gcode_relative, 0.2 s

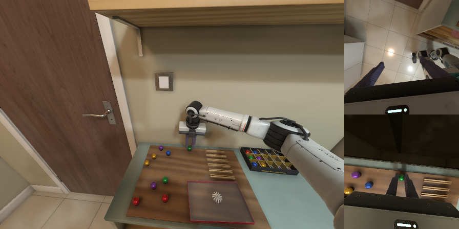R 570 -301 41, 12 -6 -99, -47 -88 0, 21. L 271 400 196, 0 0 -100, 0 -100 0, 128. Base. Head -21 30. Camera 154 -32 529, 81 -31 -50, -36 -93 0

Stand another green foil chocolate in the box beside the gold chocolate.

T1 G91 G1 X-0.5 Y-1.0 Z16.3 A0.0 B0.0 C0.0 S19.5
